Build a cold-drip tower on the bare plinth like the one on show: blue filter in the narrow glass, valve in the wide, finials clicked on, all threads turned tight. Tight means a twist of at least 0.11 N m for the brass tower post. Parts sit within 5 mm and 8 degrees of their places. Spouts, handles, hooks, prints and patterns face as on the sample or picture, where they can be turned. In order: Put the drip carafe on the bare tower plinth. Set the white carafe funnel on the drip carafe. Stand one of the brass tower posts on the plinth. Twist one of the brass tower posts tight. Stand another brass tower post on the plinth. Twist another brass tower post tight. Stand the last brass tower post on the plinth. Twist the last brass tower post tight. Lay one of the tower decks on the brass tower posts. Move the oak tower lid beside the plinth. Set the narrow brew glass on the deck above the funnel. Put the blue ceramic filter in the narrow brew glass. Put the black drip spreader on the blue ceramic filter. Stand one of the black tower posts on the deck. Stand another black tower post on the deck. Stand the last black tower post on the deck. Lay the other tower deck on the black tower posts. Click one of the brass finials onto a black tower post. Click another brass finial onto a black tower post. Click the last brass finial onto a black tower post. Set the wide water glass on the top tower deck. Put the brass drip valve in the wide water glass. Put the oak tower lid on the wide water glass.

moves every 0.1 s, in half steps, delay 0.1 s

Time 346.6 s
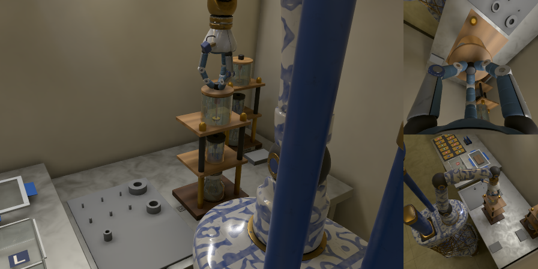C525 R512572478500600499443501582016t500484645i513508646m486508645e541495403

Rt500499500i501500500m499500500
R500500500t500499500i501501500m499501500
Rt500498500i501501500m499501500
Rt500498500i502501500m498501500
Rt500494500i505503500m495503500
Ri505503500m495503500
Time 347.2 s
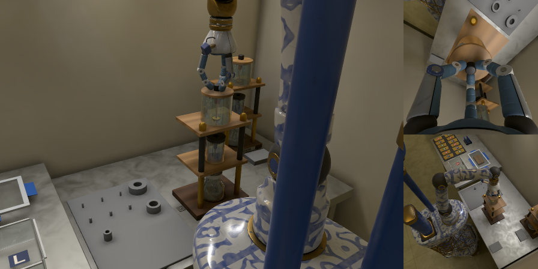C525 R512572478500600499443500582022t500481646i516509646m483509646e541495403

Rt500495500i505503500
R500496500
R500482500
R500468500
R500454500
